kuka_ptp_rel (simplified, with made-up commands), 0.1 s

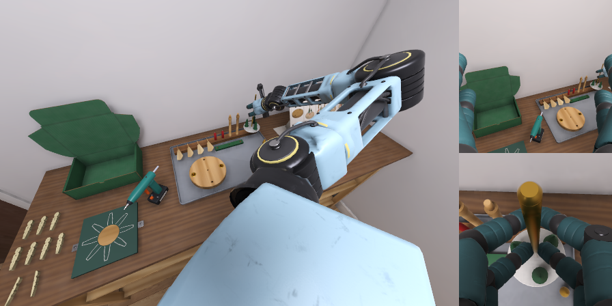R joints 59 126 -95 103 -116 14 -45, 293 -723 202, 57 -46 -68, -63 -78 0, 0, tips 19 -7 130, 19 6 130, -19 9 131, -19 -9 131. L joints 72 43 2 124 -79 79 -72, 349 134 685, 47 -88 -7, -88 -47 -1, 112, tips 19 66 131, 19 -66 131, -19 -66 131, -19 66 131. Torso joints 757. Base. Head -63 49. Camera 87 -71 654, 30 -58 -76, -89 -46 0

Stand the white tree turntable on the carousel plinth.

R: PTP_REL {A1 -4.19, A2 2.04, A3 -0.39, A4 2.48, A5 -1.96, A6 -5.94, A7 0.44}
